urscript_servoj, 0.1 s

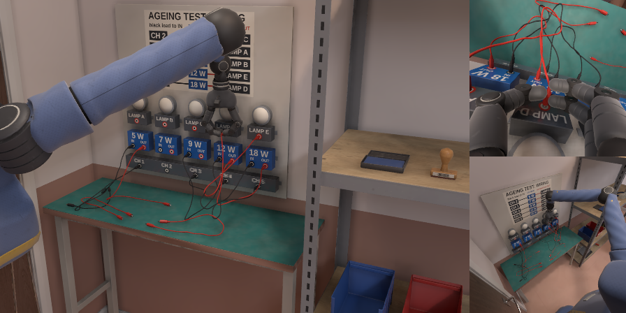R joints 122 39 -124 86 -75 23 32, 880 -359 304, 7 2 -100, -20 98 0, 2, tips 0 -13 159, 15 11 159, -15 12 161. Torso joints 687. Base. Camera -706 -1167 817, 86 41 -32, 43 -90 0
servoj([2.1286, 0.6781, -2.1689, 1.5027, -1.3051, 0.3947, 0.5612])
rq_move(252)
set_thumb([0.000, -0.013, 0.159])
set_index([0.015, 0.011, 0.159])
set_middle([-0.015, 0.012, 0.161])
set_torso([0.687])
set_base([0.000, 0.000, 0.0000])

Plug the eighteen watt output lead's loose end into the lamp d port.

servoj([2.1210, 0.6662, -2.1694, 1.4765, -1.3039, 0.3989, 0.5501])
rq_move(255)
set_thumb([0.000, -0.005, 0.154])
set_index([0.015, 0.007, 0.157])
set_middle([-0.015, 0.003, 0.157])
